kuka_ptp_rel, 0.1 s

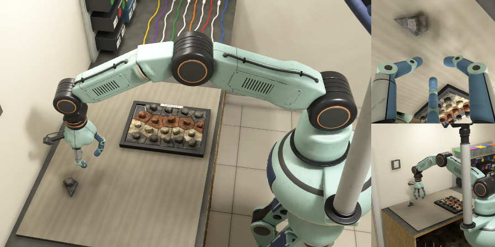R joints -8 60 55 -1 62 95, 653 90 83, -2 -1 -100, 6 -100 1, 45, tips 0 -30 146, 26 15 146, -26 15 146. Torso joints 315. Base. Camera 222 876 1145, 11 -67 -73, -99 -17 1

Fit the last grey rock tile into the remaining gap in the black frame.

PTP_REL {A1 -1.25, A2 3.88, A3 -8.02, A4 0.25, A5 4.20, A6 4.27}
GRIP(44.3)
